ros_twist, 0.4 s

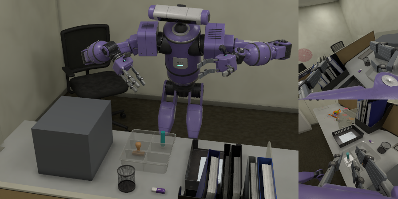R 450 -166 338, 37 71 -60, 77 -59 -23, 36. L 529 201 463, 87 -49 -7, -50 -85 -17, 128. Camera 2217 268 1168, -87 -19 -45, -21 98 0

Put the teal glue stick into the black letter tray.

right_twist: {linear: {x: 0.047, y: 0.109, z: -0.193}, angular: {x: -0.30, y: -0.09, z: 0.53}}
right_gripper: {position: 0.036}
left_twist: {linear: {x: 0.000, y: 0.000, z: 0.000}, angular: {x: 0.00, y: 0.00, z: 0.00}}
left_gripper: {position: 0.128}
